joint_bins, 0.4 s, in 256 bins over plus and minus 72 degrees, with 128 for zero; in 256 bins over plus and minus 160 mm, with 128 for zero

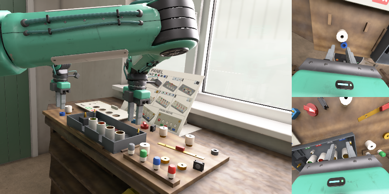R joints 105 38 -114 101 -81 73 -115, 588 -182 878, 0 0 -100, -8 -100 0, 37. L joints 97 54 -109 120 -93 77 -114, 489 245 845, -1 0 -100, 0 -100 0, 37. Torso joints 557. Base. Camera 40 -778 1145, 69 69 -21, 71 -70 8

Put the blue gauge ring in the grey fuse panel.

126 137 127 105 132 131 103 87 126 124 128 126 127 127 130 86 128 128 128 128
